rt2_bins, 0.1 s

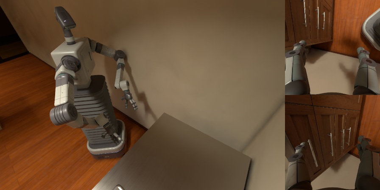R 288 -493 794, 52 -54 -67, -47 47 -74, 126, tips 0 -75 145, 12 74 147, -12 74 147. L 395 -162 841, 15 -45 -88, -65 63 -43, 126, tips 0 75 145, 12 -74 147, -12 -74 147. Camera 480 -1094 1747, 3 77 -63, 99 -8 -6

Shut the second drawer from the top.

1 128 128 128 128 128 128 0 128 128 128 128 128 128 128 128 128 128 128 128 128 128 128 0 128 128 128 128 128 128 128 128 128
